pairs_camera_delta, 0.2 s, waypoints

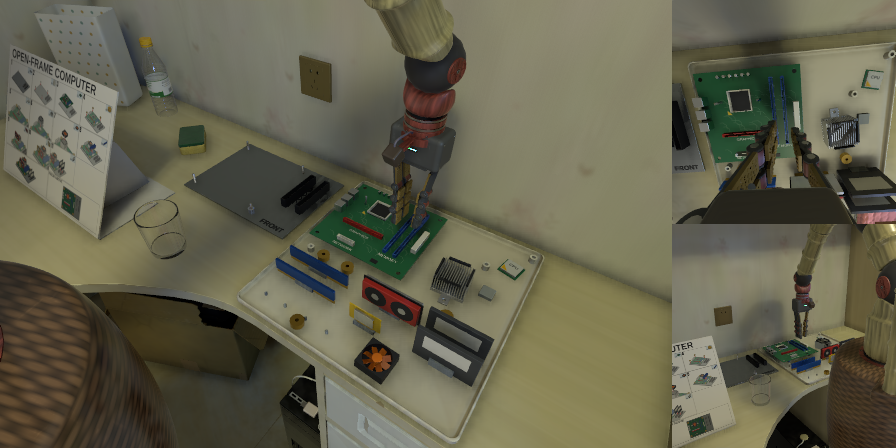R 134 -19 754, -1 73 68, 78 43 -45, 22. Base. Camera 1379, 0 -73 -68

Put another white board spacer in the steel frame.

position x=+58 y=+12 z=-15 rotation rx=+0.0 ry=+2.9 rz=+2.3 | base forward=+0 left=+0 turn_left=+0.0
